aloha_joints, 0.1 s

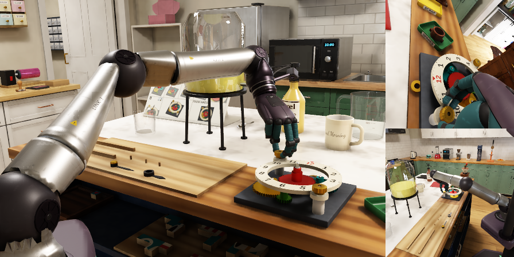R joints -54 62 -60 46 14 96 97, 608 239 78, 0 1 -100, 11 -99 -1, 27, tips 14 25 124, 24 67 125, 6 67 126, -10 43 56, -22 42 51. Torso joints 613. Base. Camera 187 -543 359, 24 94 -25, 97 -26 -3
[-0.945, 1.081, -1.050, 0.797, 0.241, 1.679, 1.700, 0.28, 0.014, 0.025, 0.124, 0.024, 0.067, 0.125, 0.006, 0.067, 0.126, -0.010, 0.043, 0.056, -0.022, 0.042, 0.051, 0.613, 0.000, 0.000, 0.000]

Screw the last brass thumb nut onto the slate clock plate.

[-1.116, 0.886, -1.010, 1.192, 0.118, 1.140, 1.225, 0.40, 0.015, 0.020, 0.124, 0.023, 0.072, 0.125, 0.006, 0.075, 0.125, -0.010, 0.041, 0.062, -0.022, 0.040, 0.055, 0.613, 0.000, 0.000, 0.000]
